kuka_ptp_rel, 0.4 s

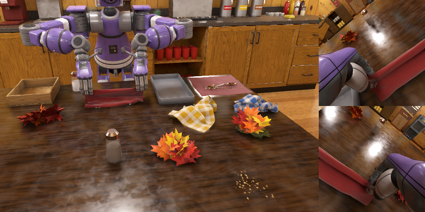R joints 120 43 -93 109 51 -70 70, 581 -116 818, 0 0 -100, 100 6 0, 0, tips 16 41 123, 21 55 125, 4 56 124, -12 52 122. L joints 123 43 -96 110 50 -70 73, 576 112 817, 0 0 -100, -100 5 0, 0, tips 15 -43 122, 20 -56 125, 3 -57 124, -13 -53 122. Torso joints 293. Base. Camera 1669 21 1258, -89 15 -44, 17 99 0

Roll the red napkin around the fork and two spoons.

R: PTP_REL {A1 -0.66, A2 -1.56, A3 0.27, A4 -4.05, A5 0.27, A6 1.61, A7 -2.01}
L: PTP_REL {A1 -0.63, A2 -1.33, A3 0.32, A4 -4.07, A5 0.45, A6 1.72, A7 -2.23}
